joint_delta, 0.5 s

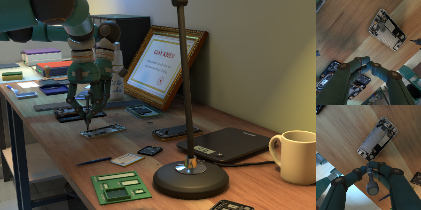R joints 118 57 -93 101 97 -74 105, 509 -114 74, 0 0 -100, 81 -59 0, 4, tips 0 -11 145, 12 10 146, -12 11 146. L joints 108 27 -70 47 -81 95 -95, 581 20 57, -28 -12 -95, -70 -65 29, 0, tips 0 4 144, 12 -4 146, -12 -5 146. Torso joints 382. Base. Camera 172 -1256 391, 43 87 -25, 90 -45 -2

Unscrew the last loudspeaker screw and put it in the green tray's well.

R522498466491517523978496t500520489i500484493m500482492 L501501500502500501501500t500498500i500502500m500501500 B500500500
